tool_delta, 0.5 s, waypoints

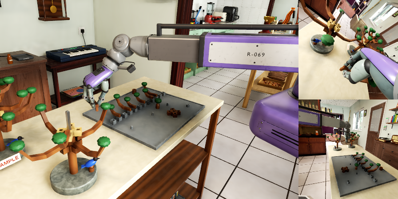R -176 363 738, -6 100 6, -82 -2 -57, 7, tips 16 38 121, 24 60 122, 7 59 122, -8 28 65, -17 31 57. Base. Camera 531, 2 42 91, 100 -5 0

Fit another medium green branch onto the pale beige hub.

R586599437500499540493t501516493i499494498m499491496r500500499l500500501 B500500500
